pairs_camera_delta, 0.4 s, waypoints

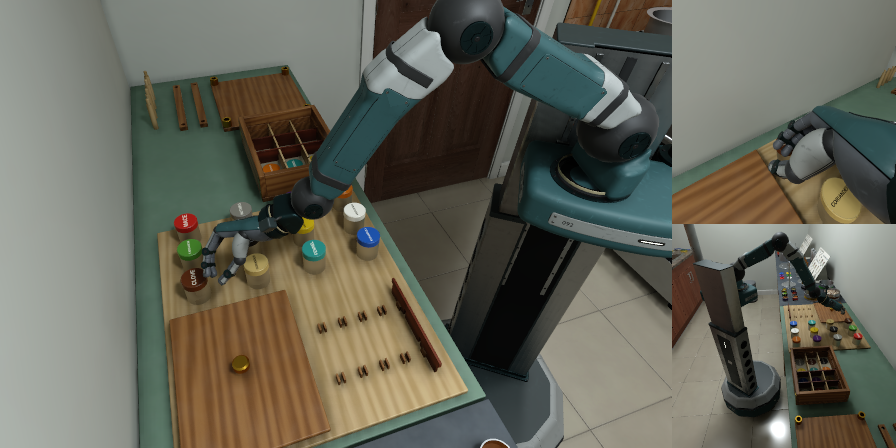R -223 94 835, -40 91 12, -81 -41 42, 15, tips 15 31 124, 24 62 125, 6 62 126. Base. Camera 767, 1 -72 -70

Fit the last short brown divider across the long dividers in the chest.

position x=+1 y=+0 z=-1 rotation rx=+0.0 ry=+0.0 rz=+0.0 grip=-1 thumb thumb_x=+0 thumb_y=+0 thumb_z=+0 index index_x=+0 index_y=+0 index_z=+0 middle middle_x=+0 middle_y=+0 middle_z=+0 | base forward=-47 left=-3 turn_left=+6.2
